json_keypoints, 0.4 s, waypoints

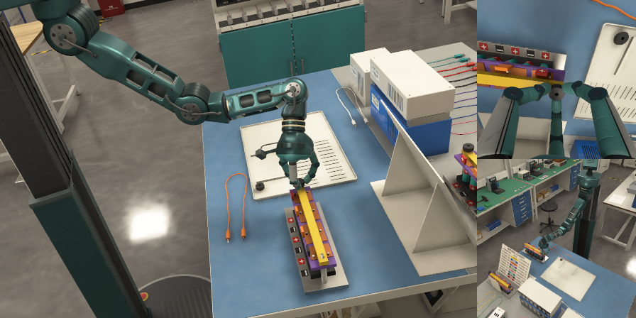R 516 -243 122, 1 0 -100, 56 83 1, 22, tips 0 -19 151, 17 10 151, -16 9 152. Base. Camera 202 -1139 880, 15 81 -57, 94 -29 -18
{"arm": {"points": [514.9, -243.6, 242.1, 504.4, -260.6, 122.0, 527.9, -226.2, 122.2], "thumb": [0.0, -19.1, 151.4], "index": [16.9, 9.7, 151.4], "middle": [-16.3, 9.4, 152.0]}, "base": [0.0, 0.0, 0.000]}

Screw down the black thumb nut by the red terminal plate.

{"arm": {"points": [515.5, -244.0, 242.9, 499.2, -258.2, 122.8, 533.4, -229.9, 123.0], "thumb": [0.0, -21.2, 151.4], "index": [18.0, 9.8, 151.4], "middle": [-17.3, 9.4, 152.0]}}
